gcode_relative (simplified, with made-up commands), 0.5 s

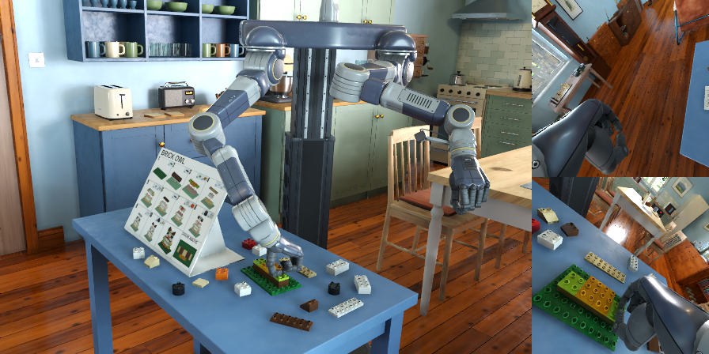R 442 -203 30, -1 0 -100, -41 91 1, 0, tips 18 39 106, 19 56 107, 6 43 75, -10 40 67, -21 39 60. L 562 199 242, 0 0 -100, -99 17 0, 0, tips 17 -38 106, 18 -57 108, 6 -43 74, -10 -41 66, -21 -39 59. Base. Camera 1572 -451 641, -95 16 -28, 16 99 3

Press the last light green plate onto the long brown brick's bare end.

T1 G91 G1 X-0.1 Y0.5 Z-14.1 A-0.2 B-0.3 C0.0 S0.0
T1 M100 (thumb) 0.4 7.7 -5.1
T1 M100 (index) 0.9 -7.6 -5.0
T1 M100 (middle) -0.1 -0.3 -2.4
T1 M100 (ring) -0.2 0.0 -2.7
T1 M100 (little) 0.5 0.0 -2.9
T2 G91 G1 X-0.3 Y0.7 Z0.1
